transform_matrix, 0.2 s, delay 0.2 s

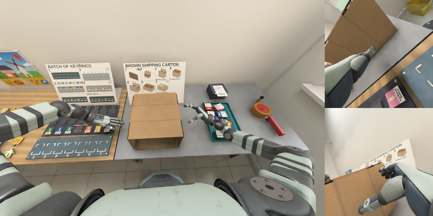R 466 -177 137, -8 99 -9, 92 11 38, 81, tips 12 -10 103, 18 90 104, 3 89 105, -10 90 102. L 443 302 65, -1 4 -100, -9 99 4, 25, tips 46 -87 62, 22 -121 81, 4 -129 86, -15 -122 82. Base. Head -4 54. Camera 127 -5 669, 59 -4 -81, -7 -100 0
right matrix: -0.384 0.920 -0.080 0.466 0.054 0.109 0.993 -0.177 0.922 0.377 -0.091 0.137; gripper: 0.081; thumb: 0.012 -0.010 0.103; index: 0.018 0.090 0.104; middle: 0.003 0.089 0.105; ring: -0.010 0.090 0.102
left matrix: -0.996 -0.091 -0.012 0.443 -0.092 0.995 0.040 0.302 0.008 0.041 -0.999 0.065; gripper: 0.025; thumb: 0.046 -0.087 0.062; index: 0.022 -0.121 0.081; middle: 0.004 -0.129 0.086; ring: -0.015 -0.122 0.082
base: 0.000 0.000 0.000
head: -0.069 0.935

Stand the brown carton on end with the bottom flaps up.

right matrix: -0.170 0.985 -0.019 0.466 -0.008 0.018 1.000 -0.178 0.985 0.170 0.005 0.128; thumb: 0.012 -0.010 0.104; index: 0.018 0.090 0.105; middle: 0.003 0.089 0.106
left matrix: -0.995 -0.097 -0.012 0.443 -0.097 0.995 0.003 0.303 0.012 0.004 -1.000 0.070; index: 0.022 -0.121 0.082; ring: -0.015 -0.121 0.082
